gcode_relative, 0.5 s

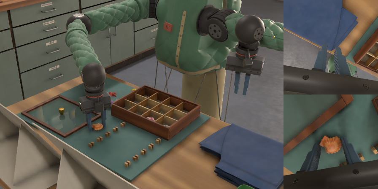R 868 257 26, 0 0 -100, -95 30 0, 46. L 583 681 231, 0 0 -100, 38 -92 0, 16. Base. Camera 1596 1264 822, -61 -63 -48, -72 69 0

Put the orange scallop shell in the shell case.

T1 G91 G1 X-68.1 Y0.8 Z61.5 A0.8 B-3.5 C31.3 S42.8
T2 G91 G1 X-0.4 Y-0.1 Z0.2
